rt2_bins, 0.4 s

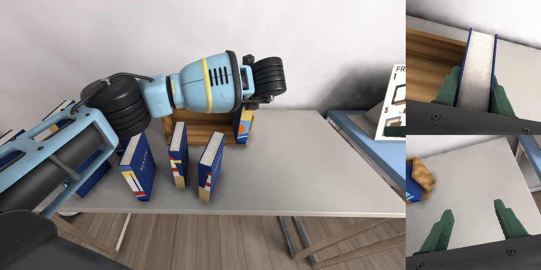R 545 -297 265, 73 21 -65, 28 -96 0, 60. L 713 27 183, 71 19 -68, 28 -96 2, 37. Base. Head 17 42. Camera 213 25 459, 71 22 -67, 30 -96 0

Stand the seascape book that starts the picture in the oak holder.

0 128 128 128 128 128 128 116 140 123 121 130 126 128 195 128 128 128 128 128
